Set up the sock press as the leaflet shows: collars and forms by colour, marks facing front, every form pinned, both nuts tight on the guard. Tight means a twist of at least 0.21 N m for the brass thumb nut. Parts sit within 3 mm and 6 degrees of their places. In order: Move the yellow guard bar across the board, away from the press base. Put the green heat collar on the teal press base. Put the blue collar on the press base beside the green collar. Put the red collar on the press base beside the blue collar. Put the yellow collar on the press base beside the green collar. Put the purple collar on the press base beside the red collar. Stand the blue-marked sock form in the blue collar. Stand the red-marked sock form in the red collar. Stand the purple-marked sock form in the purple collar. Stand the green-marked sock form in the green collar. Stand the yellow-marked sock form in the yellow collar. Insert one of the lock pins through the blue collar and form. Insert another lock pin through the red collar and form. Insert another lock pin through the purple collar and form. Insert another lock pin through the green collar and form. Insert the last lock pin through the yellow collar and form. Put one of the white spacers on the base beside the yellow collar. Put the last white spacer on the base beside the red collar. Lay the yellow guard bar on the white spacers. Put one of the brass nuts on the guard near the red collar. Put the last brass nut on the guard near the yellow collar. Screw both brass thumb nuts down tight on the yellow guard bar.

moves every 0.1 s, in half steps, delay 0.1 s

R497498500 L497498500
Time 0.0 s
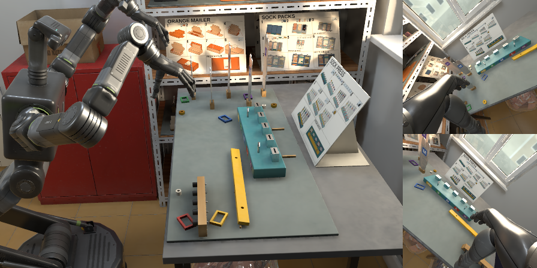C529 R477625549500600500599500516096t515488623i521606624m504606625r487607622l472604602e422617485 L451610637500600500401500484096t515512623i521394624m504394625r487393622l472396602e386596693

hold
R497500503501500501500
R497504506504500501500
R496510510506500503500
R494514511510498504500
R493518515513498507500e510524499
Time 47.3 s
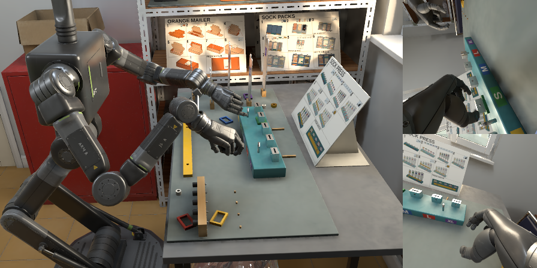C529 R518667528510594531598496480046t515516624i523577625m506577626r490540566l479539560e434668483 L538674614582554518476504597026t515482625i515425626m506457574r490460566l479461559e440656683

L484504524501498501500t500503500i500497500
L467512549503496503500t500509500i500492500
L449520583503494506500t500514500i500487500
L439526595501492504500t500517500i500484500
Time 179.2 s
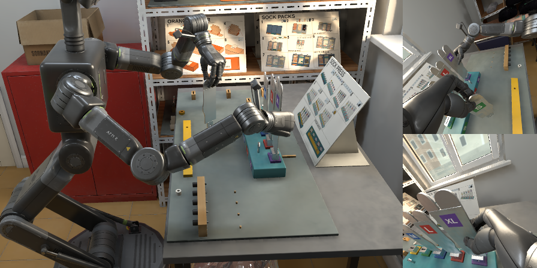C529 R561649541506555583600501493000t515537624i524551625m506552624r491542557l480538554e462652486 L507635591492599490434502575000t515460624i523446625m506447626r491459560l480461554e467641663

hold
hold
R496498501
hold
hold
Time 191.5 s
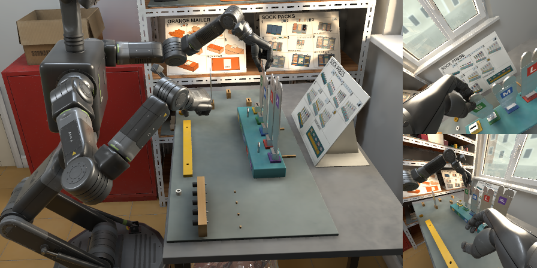C529 R492635535484582555584482551028t515525625i523569626m506568626r490540566l478539559e428641455 L558631615505599487400506501000t515460624i523446625m506447626r491459560l480461554e472624657

hold
hold
hold
hold
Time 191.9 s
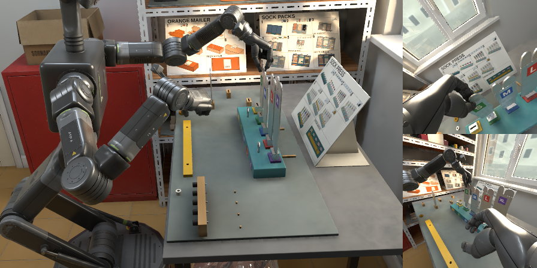C529 R492635535484582555584482551028t515525625i523569626m506568626r490540566l478539559e428641455 L558631615505599487400506501000t515460624i523446625m506447626r491459560l480461554e472624657

hold
hold
hold
hold
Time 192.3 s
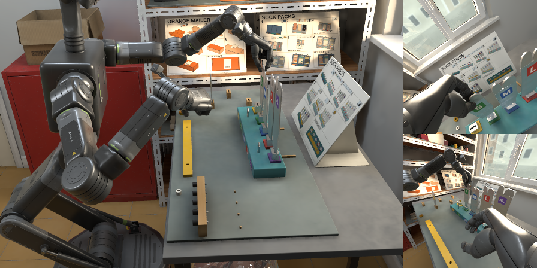C529 R492635535484582555584482551028t515525625i523569626m506568626r490540566l478539559e428641455 L558631615505599487400506501000t515460624i523446625m506447626r491459560l480461554e472624657

hold
hold
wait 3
L500498503
hold
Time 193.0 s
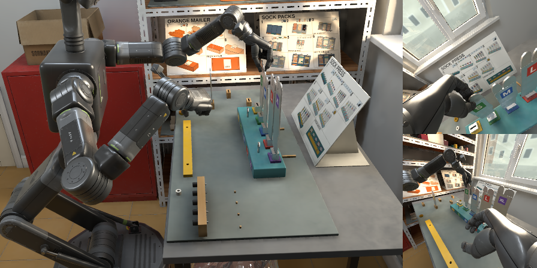C529 R492635535484582555584482551028t515525625i523569626m506568626r490540566l478539559e428641455 L558631615505599487400506501000t515460624i523446625m506447626r491459560l480461554e472624657

hold
hold
hold
hold
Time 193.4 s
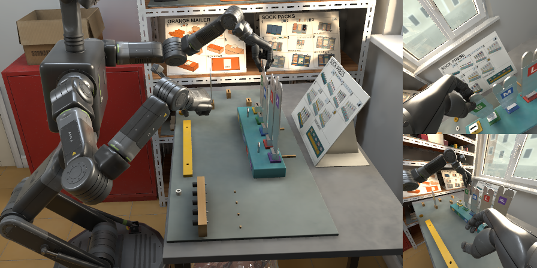C529 R492635535484582555584482551028t515525625i523569626m506568626r490540566l478539559e428641455 L558631616505599487400505501000t515460624i523446625m506447626r491459560l480461554e472624657

hold
L497498503
hold
hold
hold
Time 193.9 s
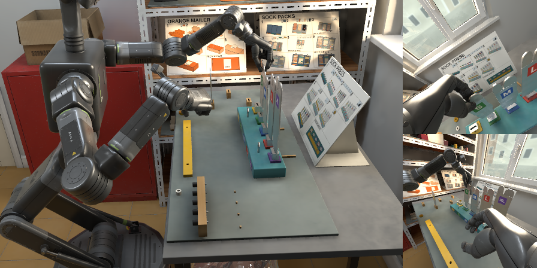C529 R492635535484582555584482551028t515525625i523569626m506568626r490540566l478539559e428641455 L558631616505599487400506501000t515460624i523446625m506447626r491459560l480461554e472624657

hold
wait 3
L497498503
L497500503
L497502503
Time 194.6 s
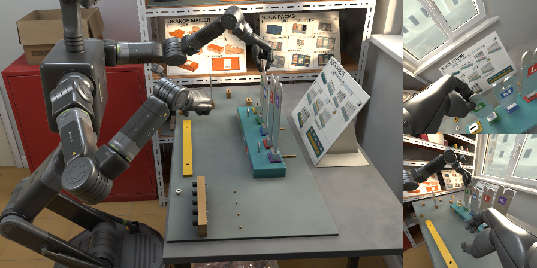C529 R492635535484582555584482551028t515525625i523569626m506568626r490540566l478539559e428641455 L558631616505599487400506501000t515460624i523446625m506447626r491459560l480461554e472624657

L499504501
L499506501
hold
hold
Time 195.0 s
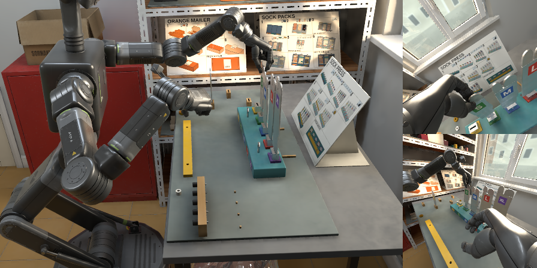C529 R492635535484582555584482551028t515525625i523569626m506568626r490540566l478539559e428641455 L558632616505599487400506501000t515460624i523446625m506447626r491459560l480461554e472625657

L497498503
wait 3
L497500503
L497504503
L497510503
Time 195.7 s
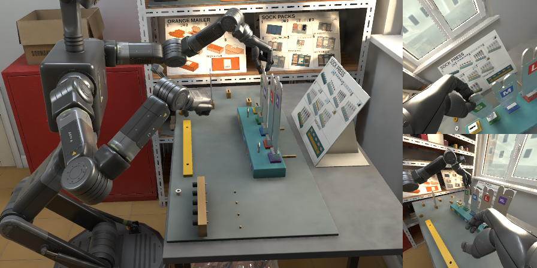C529 R492635535484582555584482551028t515525625i523569626m506568626r490540566l478539559e428641455 L558633616505599487400506501000t515460624i523446625m506447626r491459560l480461554e472626657

L497514503
L499518501
L499520501
L497520503
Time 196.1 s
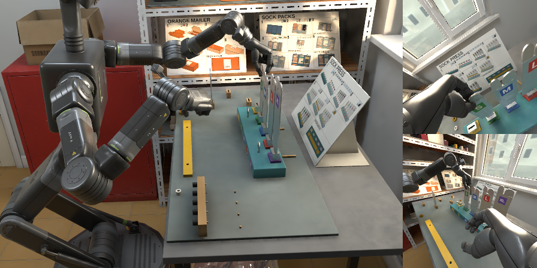C529 R492635535484582555584482551028t515525625i523569626m506568626r490540566l478539559e428641455 L558636616505599487400506501000t515460624i523446625m506447626r491459560l480461554e471628658

L497518503
L497514503500500497500
L499506501
L499502501501500496500
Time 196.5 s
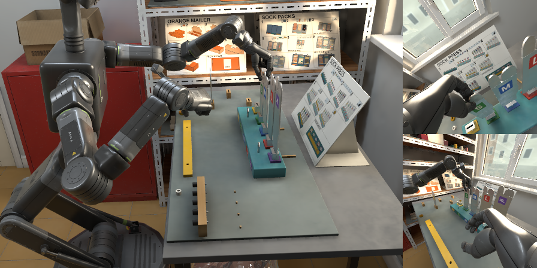C529 R492635535484582555584482551028t515525625i523569626m506568626r490540566l478539559e428641455 L558640616506599487400506501000t515460624i523446625m506447626r491459560l480461554e471631659

hold
hold
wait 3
L497502503
hold
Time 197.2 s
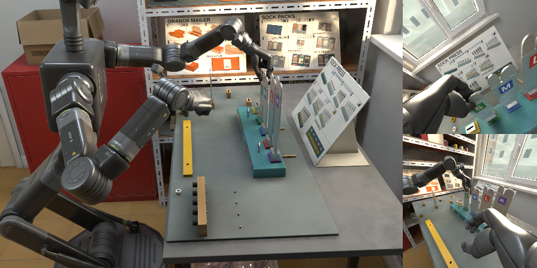C529 R492635535484582555584482551028t515525625i523569626m506568626r490540566l478539559e428641455 L558640616508599487400508501000t515460624i523446625m506447626r491459560l480461554e471631659

hold
hold
L497502503
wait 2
L496504501t501492497i499504498m500504498
Lt500501500i500501500m500501500
Li500499500m500499500
Lt500501500i500498500m500498500
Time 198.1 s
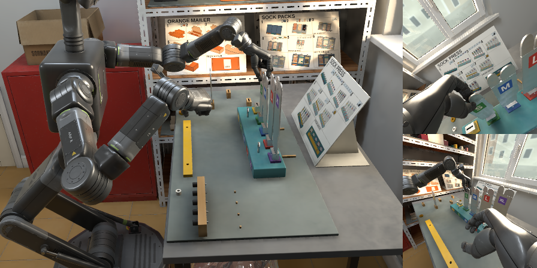C529 R492635535484582555584482551028t515525625i523569626m506568626r490540566l478539559e428641455 L558640616508599487400508501000t515461624i523445625m506446626r491459560l480461554e470632659

Lt500501500i500497500m500497500
L497496503t500502500i500497500m500497500
Lt500508500i500492500m500491500r500500502l500500502
L497490503t500512499i500488500m500487499
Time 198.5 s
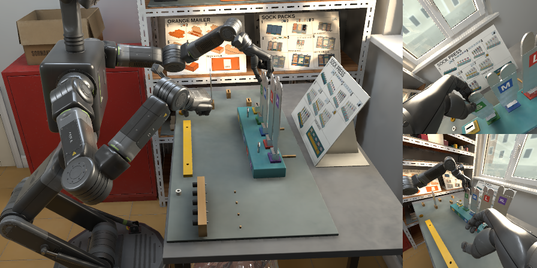C529 R492635535484582555584482551028t515525625i523569626m506568626r490540566l478539559e428641455 L558641616507599488400507501006t515464625i523442625m506443626r491459560l480461554e470632659

L499468504i501491500e503476503
L497442508t500506500m500495500r499500502l500500502
L498420513
L494414517497500500500r500500502l500500502
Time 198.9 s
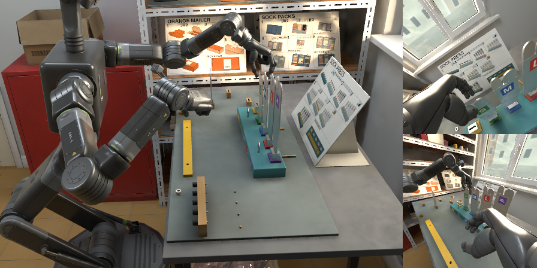C529 R492635535484582555584482551028t515525625i523569626m506568626r490540566l478539559e428641455 L558634617507599488400508501028t515475624i524432625m506431625r490460563l479462557e471628660

L484420532494502500500r500500502
L471438556490502498500r500500502l500500501
L451470590483502500500l500499501
L433502612477502500500
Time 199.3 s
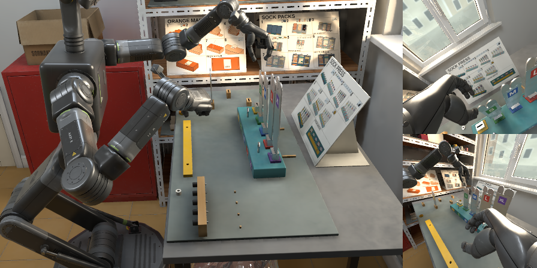C529 R492635535484582555584482551028t515525625i523569626m506568626r490540566l478539559e428641455 L555621623508598483400508502028t515475624i524432625m506431626r490460565l479462559e471621662

L420524625473502501500
L416532626473502504500
L418538625473502504500
L420540622474500505500e414558589
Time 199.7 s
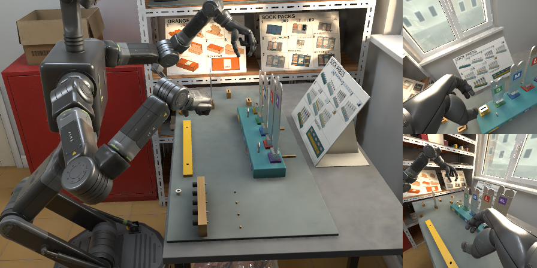C529 R492634536484582555584482551028t515525625i523569626m506568626r490540566l478539559e428641455 L541625646507594467400508502028t515475624i524432625m506431626r490460566l479461559e461633681

L420544625474500505500
L422542623476500507500
L420548622474500505500
L421552616474500505500
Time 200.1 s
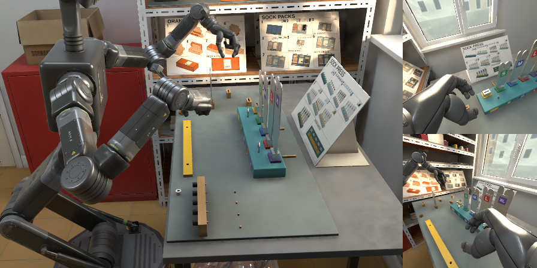C529 R492634536484582555584482551028t515525625i523569626m506568626r490540566l478539559e428640455 L528632665505589454400506500028t515475624i524432625m506431626r490460566l479461559e445643697

L419562606473500504500
L424568591473498504500
L443572547480498503500
L467570501489498503500
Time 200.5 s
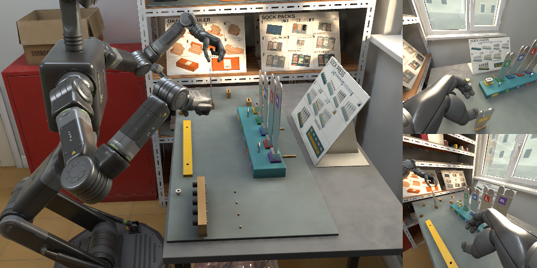C529 R492634536484582555584482551028t515525625i523569626m506568626r490540566l478539559e428641455 L512645687503578438400503498028t515475624i524432625m506431626r490460566l479461559e426652706

L488566464
L498562452
L501554452
L501548458
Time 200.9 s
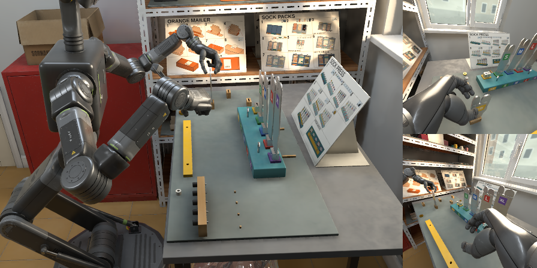C529 R492634536484582555584482551028t515525625i523569626m506568626r490540566l478539559e428641455 L509657681503576436400502498028t515475624i524432625m506431626r490460566l479461559e417660705

L499530473
hold
hold
L500498500
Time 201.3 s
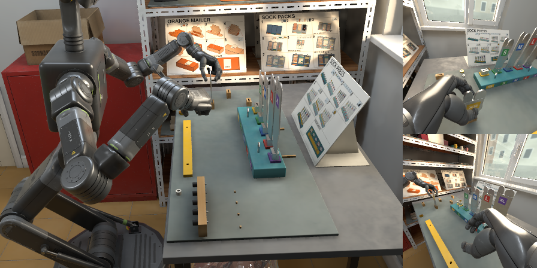C529 R492634536484582555584482551028t515525625i523569626m506568626r490540566l478539559e428640455 L509662677503577436400502498028t515475624i524432625m506431626r490460566l479461559e416664703

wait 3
L500498497
hold
hold
L500500500
hold
hold
L499502496t500494500i500504500m500506500
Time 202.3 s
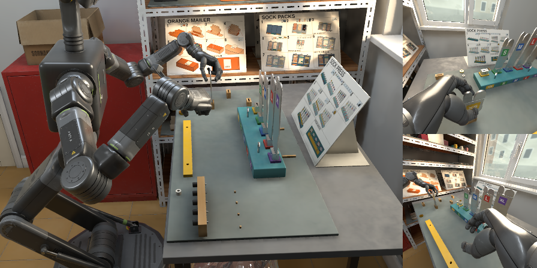C529 R492634536484582555584482551028t515525625i523569626m506568626r490540566l478539559e428640455 L510662676503577436400502498028t515475624i524432625m506431626r490460566l479461559e416664703

L497506491
L497510489i500504500m500506500
L499510490t500495500i500505500m500506500
L499508493t500496500m500506500
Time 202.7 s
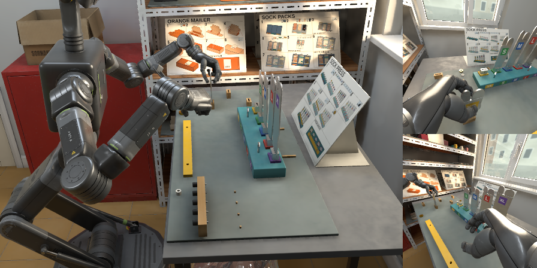C529 R492634536484582555584482551028t515525625i523569626m506568626r490540566l478539559e428640455 L509664675503577436400502498017t515469624i524436625m506438626r490460566l479461559e415665702

L499504496t500495500i500505500m500506500
L500502497t500495500i500505500m500506500
Lt500495500i500505500m500506500
Lt500495500i500505500m500505500
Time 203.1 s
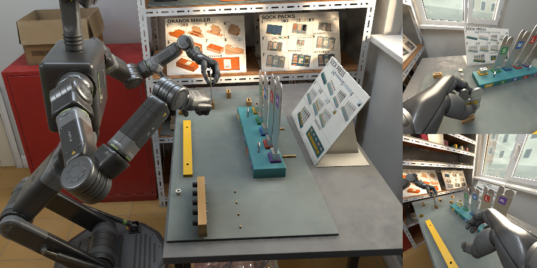C529 R492634536484582555584482551028t515525625i523569626m506568626r490540566l478539559e428640455 L509665674503577436400502498005t515464625i524442625m506445626r490460566l479461559e415666702

Lt500500499i500505500m500501499
Li500505500
Lt500492498i499502499m499506498
Lt501485496i498503498m499508497r500500497l500500498
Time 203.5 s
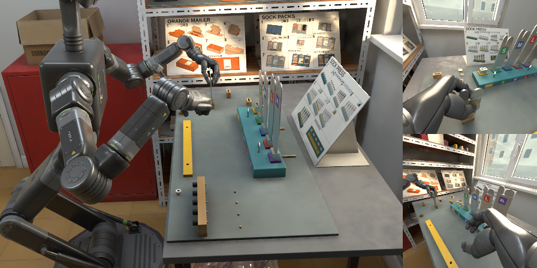C529 R492634536484582555584482551028t515525625i523569626m506568626r490540566l478539559e428640455 L509665674503577436400502498002t515464624i524447626m507447626r490460566l479461559e415666702

L497498500t502480494i498505497m499509496l501500497
Lt502482494m499509495r500500497
Li499507497m499510495r500500497l501499498
Lt501484494l501500498
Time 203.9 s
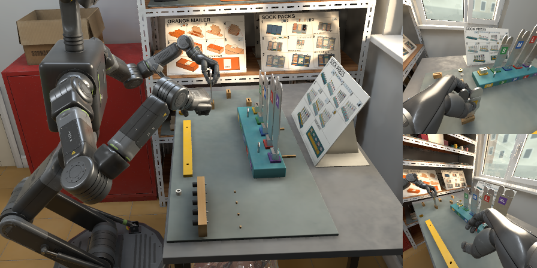C529 R492634536484582555584482551028t515525625i523569626m506568626r490540566l478539559e428640455 L509665674503577436400502498000t515461625i523447625m506447626r490460562l479460556e415666702

Lr500500497l500500498
hold
Lt502484494m500508496r500499498l501502500
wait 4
Lm500507497
hold
hold
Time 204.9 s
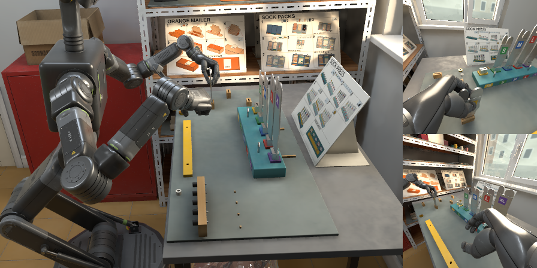C529 R492634536484582555584482551028t515525625i523569626m506568626r490540566l478539559e428640455 L509665674503577436400502498000t515461625i524447625m506447626r490459559l480462555e415666702

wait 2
L500474500
L500452500
L500436500
L499440499
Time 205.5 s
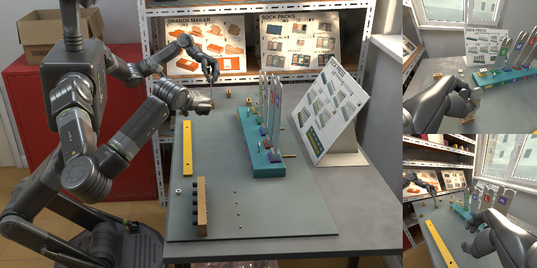C529 R492634536484582555584482551028t515525625i523569626m506568626r490540566l478539559e428641455 L509661674503577436400502498000t515461625i524447625m507447627r490459559l480462555e416664702

L503456497
L507474493
L519486488
L530484479
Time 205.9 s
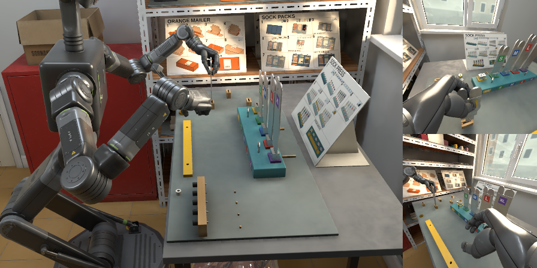C529 R492634536484582555584482551028t515525625i523569626m506568626r490540566l478539559e428640455 L510653673503577436400502498000t515461624i524447625m507447627r490459559l480462555e420661704

L544478468500500497500
L556474457
L569470447
L579468443
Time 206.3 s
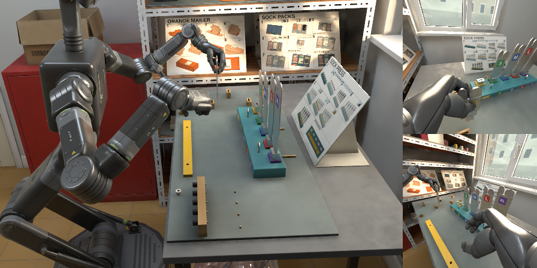C529 R492634536484582555584482551028t515525625i523569626m506568626r490540566l478539559e428640455 L518650668503577436400503498000t515461624i524447625m507447627r490459559l480462555e428659701

L584466438499498501500
L586466436
L586468433
L586472436500498500500
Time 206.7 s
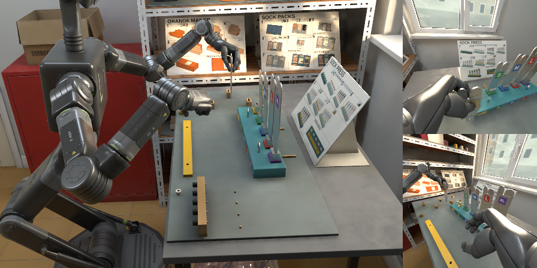C529 R492635536484582555584482551028t515525625i523569626m506568626r490540566l478539559e428640455 L533644657502576435400502498000t515461624i524447625m507447627r490459559l480462555e444654692

L582480438
L574488444501498501500
L561498454
L549504464500500500500
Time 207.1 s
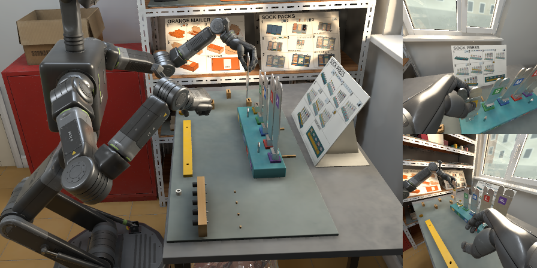C529 R492635535484582555584482551028t515525625i523569626m506568626r490540566l478539559e428640455 L549641644502576435400501498000t515461624i524447625m507447627r490459559l480462555e457646681

L534512475
L521512485
L510512493
L503508497
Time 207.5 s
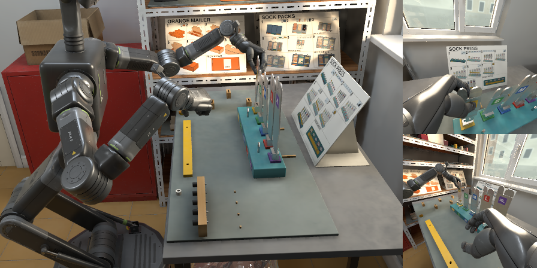C529 R492635535484582555584482551028t515525625i523569626m506568626r490540566l478539559e428640455 L556642639501576435400500498000t515461624i524447625m507447627r490459559l480462555e462642674

hold
hold
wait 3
L496496504
hold
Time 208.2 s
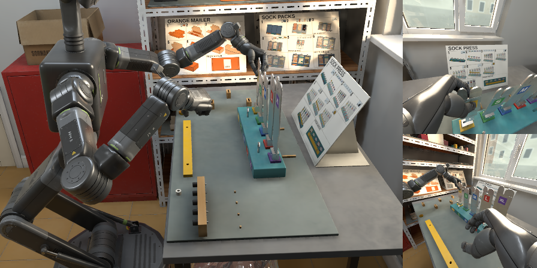C529 R492635535484582555584482551028t515525625i523569626m506568626r490540566l478539559e428640455 L558644638502576435400501498000t515461624i524447625m507447627r490459559l480462555e462643674

L496496504
hold
hold
L496498501
L496500501501498499500
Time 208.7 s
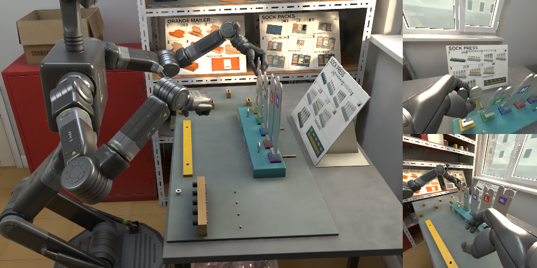C529 R492635535484582555584482551028t515525625i523569626m506568626r490540566l478539559e428640455 L557644639502576435400501498000t515461624i524447625m507447627r490459559l480462555e462643674

L496502501504496499500
L497504500506496497500
L497504500506496497500
L497502500504496496500
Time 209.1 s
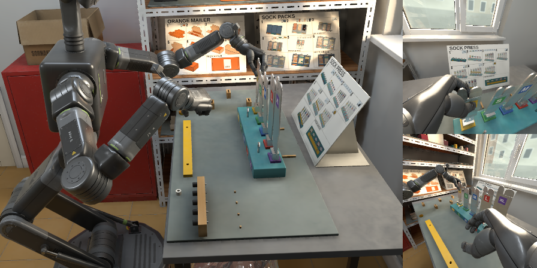C529 R492634535484582555584482551028t515525625i523569626m506568626r490540566l478539559e428640455 L557644639504578437400501496000t515461624i524447625m507447627r490459559l480462555e461644675

L497500503
L497500503503498497500
hold
L497500500
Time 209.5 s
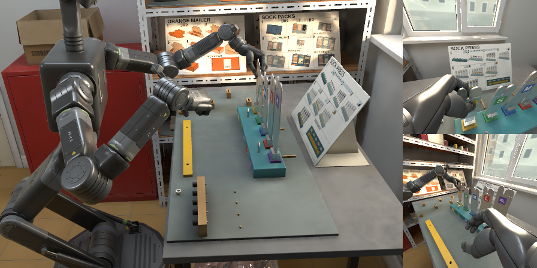C529 R492635535484582555584482551028t515525625i523569626m506568626r490540566l478539559e428640455 L557645639506579439400503494000t515461624i524447625m507447627r490459559l480462555e460645675

hold
hold
hold
hold
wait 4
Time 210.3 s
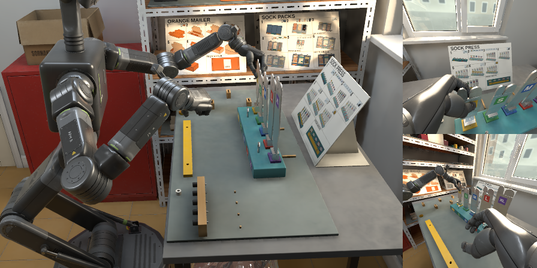C529 R492635535484582555584482551028t515525625i523569626m506568626r490540566l478539559e428640455 L557646639507579439400504494000t515461624i524447625m507447627r490459559l480462555e460645675

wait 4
L499496501
hold
L500498500503500500500
hold
L499498501
L500496503500498500500
hold
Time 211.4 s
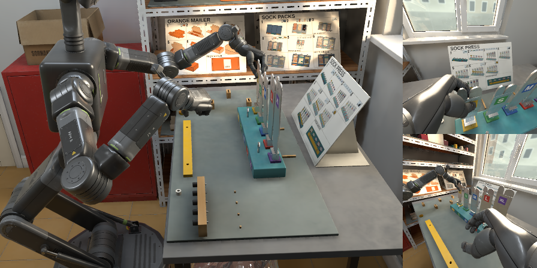C529 R492635535484582555584482551028t515525625i523569626m506568626r490540566l478539559e428640455 L557646638507580440400504494000t515461624i524447625m507447627r490459559l480462555e461645675

hold
L496498501
hold
hold
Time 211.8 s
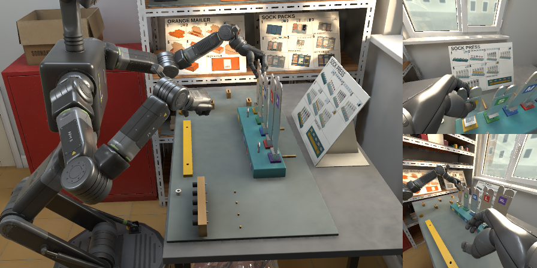C529 R492635535484582555584482551028t515525625i523569626m506568626r490540566l478539559e428640455 L558646638507580440400504493000t515461624i524447625m507447627r490459559l480462555e461645675

hold
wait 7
L497498500499502499500
L497500500
L497504503
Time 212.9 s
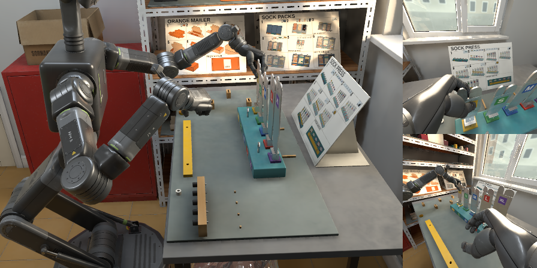C529 R492635535484582555584482551028t515525625i523569626m506568626r490540566l478539559e428640455 L557646638507580440400504494000t515461624i524447625m507447627r490459559l480462555e461645675

L497506503
L497508503
hold
L499502501
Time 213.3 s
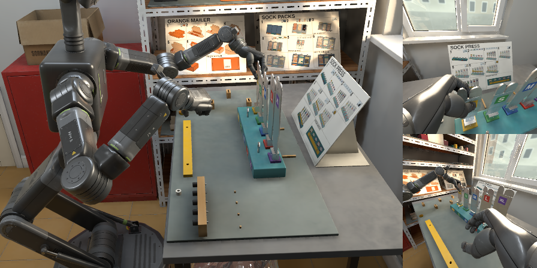C529 R492635535484582555584482551028t515525625i523569626m506568626r490540566l478539559e428640455 L557648638507580440400504494000t515461624i524447625m507447627r490459559l480462555e460646675

hold
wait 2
L496500501
L497504503
L497510503
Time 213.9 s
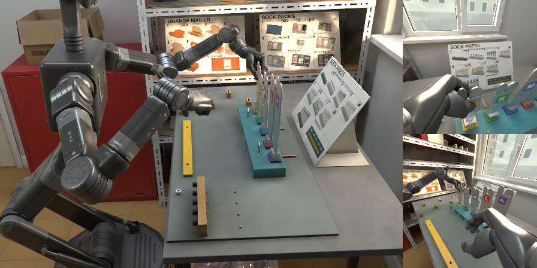C529 R492635535484582555584482551028t515525625i523569626m506568626r490540566l478539559e428640455 L557648638507580440400504494000t515461624i524447625m507447627r490459559l480462555e460646675

L499514501
L499518501
L499520501
L497520503
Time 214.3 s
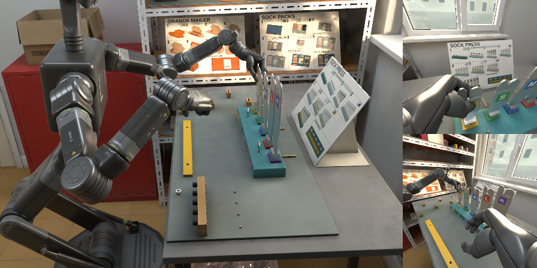C529 R492635535484582555584482551028t515525625i523569626m506568626r490540566l478539559e428640455 L557651638507580440400504494000t515461624i524447625m507447627r490459559l480462555e459648675

L497518500
L499512501500500497500
L499508501500500494500
hold
